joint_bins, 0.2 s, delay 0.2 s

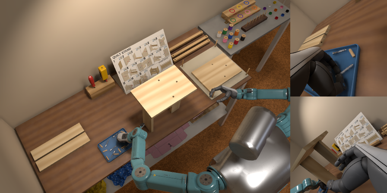R joints 30 79 -51 123 -148 -19 -57, 423 -175 1056, -1 100 0, 100 1 -3, 38, tips 15 20 124, 21 73 125, 4 73 125. L joints 75 47 -91 80 -143 69 -85, 587 374 820, 0 1 -100, -71 -70 -1, 0, tips 18 -37 105, 19 -54 107, 6 -44 66. Torso joints 304. Base. Camera 2 585 2397, 43 -28 -86, -57 -82 -2

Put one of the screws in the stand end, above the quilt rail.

128 128 128 128 128 128 128 102 128 128 128 128 128 128 128 128 128 131 130 129 132 130 131 126 0 128 128 128 129 129 128 128 128 128 128 128 128 128
